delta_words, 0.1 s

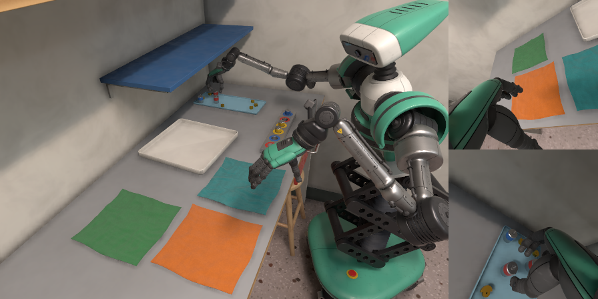R -78 676 1567, -1 100 0, -85 -1 53, 45, tips 15 17 124, 24 77 125, 7 77 125, -10 40 66, -22 39 60. L 111 536 645, 0 100 0, 100 0 -4, 96, tips 15 12 123, 21 -106 124, 4 -106 125, -12 -107 122, -28 -104 102. Base. Camera 760, -3 56 83, 100 5 0

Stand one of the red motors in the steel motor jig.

R left 1 down 3 away 1 tipaway 0 open 1t500500500i500499500m500500500r500500500l500500500 L left 2 down 1 away 2 tipaway 0 B500500500
